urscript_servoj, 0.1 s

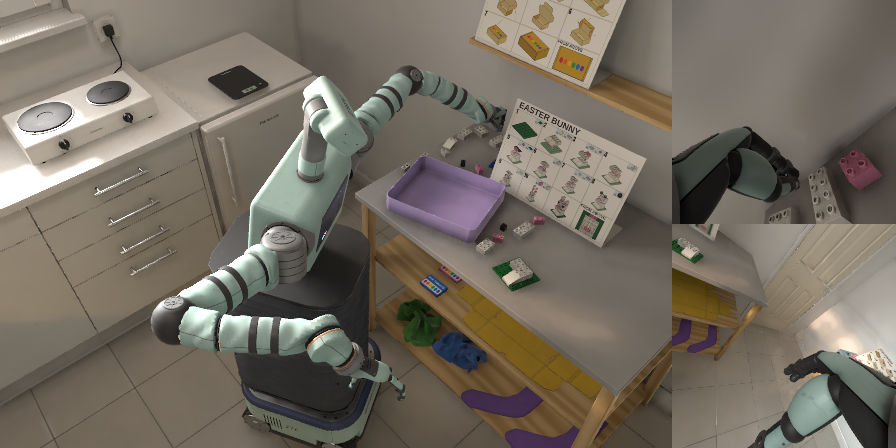R joints 105 134 -93 132 114 -58 26, 379 -419 212, 0 0 -100, 99 17 0, 81, tips 13 -10 103, 18 89 104, 3 90 105. L joints 74 99 -105 69 59 -41 111, 448 785 74, 11 27 -96, -34 -89 -29, 0, tips 12 -34 104, 18 -42 105, 3 -41 105. Torso joints 179. Base. Camera 572 -1013 1298, -29 66 -70, 93 35 -5
servoj([1.8354, 2.3400, -1.6196, 2.3015, 1.9893, -1.0124, 0.4611]) # right
rq_move(0) # right
set_thumb([0.013, -0.010, 0.103]) # right
set_index([0.018, 0.089, 0.104]) # right
set_middle([0.003, 0.090, 0.105]) # right
servoj([1.2979, 1.7269, -1.8281, 1.1994, 1.0369, -0.7112, 1.9343]) # left
rq_move(255) # left
set_thumb([0.012, -0.034, 0.104]) # left
set_index([0.018, -0.042, 0.105]) # left
set_middle([0.003, -0.041, 0.105]) # left
set_torso([0.179])
set_base([0.000, 0.000, 0.0000])

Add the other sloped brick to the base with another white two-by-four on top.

servoj([1.8356, 2.3412, -1.6200, 2.3019, 1.9899, -1.0122, 0.4600]) # right
servoj([1.2706, 1.6934, -1.8278, 1.1809, 0.9918, -0.7159, 2.0040]) # left
set_thumb([0.013, -0.038, 0.103]) # left
set_index([0.017, -0.039, 0.104]) # left
set_middle([0.003, -0.040, 0.104]) # left
set_base([0.000, 0.000, -0.0005])
